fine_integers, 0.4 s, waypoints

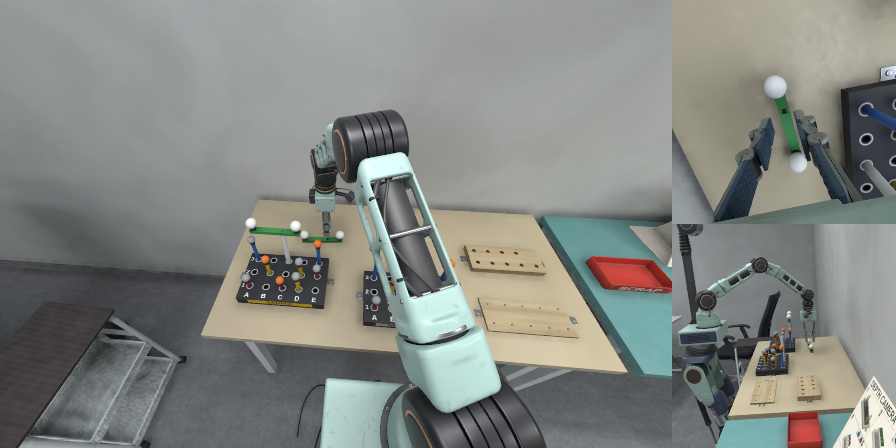R 600 214 76, 0 0 -100, -100 -6 0, 31. Base. Camera -1 140 757, 67 5 -74, 7 -100 0
59978,21377,7643,22841,-21534,-33,3107,0,0,0

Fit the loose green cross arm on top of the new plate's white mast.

59977,21427,2383,22798,-21494,67,3105,-4,-15,0
